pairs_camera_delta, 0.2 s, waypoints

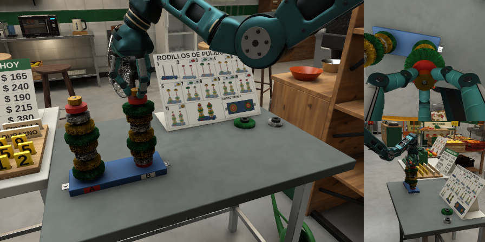R -115 -79 660, 1 91 42, 100 -1 -1, 25, tips 0 -20 152, 18 10 151, -18 11 152. Base. Camera 452, -2 -91 -42

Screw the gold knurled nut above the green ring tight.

position x=+0 y=-2 z=-1 rotation rx=+0.0 ry=+13.5 rz=+5.9 grip=-14 thumb thumb_x=+0 thumb_y=+3 thumb_z=-2 index index_x=-3 index_y=-2 index_z=-1 middle middle_x=+3 middle_y=-2 middle_z=-2 | base forward=+0 left=+0 turn_left=+0.0
